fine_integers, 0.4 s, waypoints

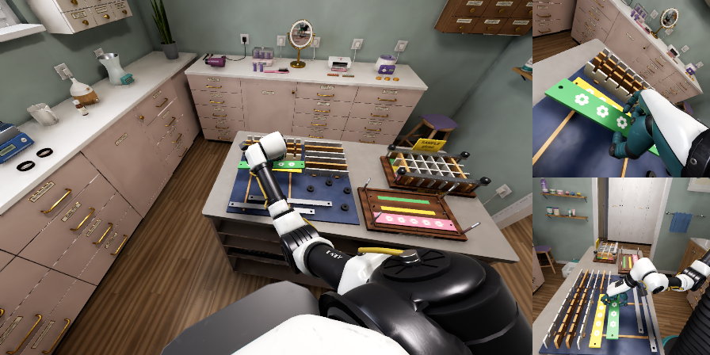R 581 -309 95, 1 0 -100, 85 -53 1, 24, tips 17 20 107, 17 74 108, 6 45 63, -10 42 56, -22 41 51. Base. Head -26 48. Camera 64 -38 674, 60 -29 -75, -44 -90 0
58076,-30925,9529,27463,15236,156,2439,1699,1989,10652,1676,7381,10777,629,4475,6274,-1020,4231,5597,-2187,4136,5102,0,0,0,-4520,8378

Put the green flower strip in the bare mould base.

58045,-30862,13210,27457,15248,145,969,1713,2571,10477,1761,6780,10571,630,4517,6245,-1075,4279,5547,-2151,4137,5094,0,8,6,-4516,8378
